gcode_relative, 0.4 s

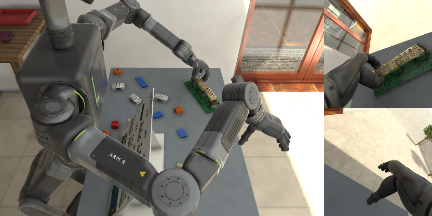R 567 -147 1047, 0 0 -100, 100 0 0, 96, tips 15 -12 123, 21 106 124, 4 106 125, -13 107 122, -28 104 102. L 470 446 826, 0 -1 -100, -93 -37 0, 26, tips 15 -28 124, 24 -69 125, 6 -69 125, -10 -42 57, -20 -38 54. Base. Camera 258 -676 1688, 1 73 -69, 100 -1 0

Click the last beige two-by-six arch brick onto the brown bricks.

T1 G91 G1 X0.9 Y0.6 Z-0.4
T2 G91 G1 X0.1 Y0.2 Z2.1 A0.0 B0.0 C0.0 S31.4
T2 M100 (thumb) -1.9 24.6 7.2
T2 M100 (index) 1.3 -14.2 3.1
T2 M100 (middle) 0.3 -14.2 4.3
T2 M100 (little) 0.0 -1.0 0.0
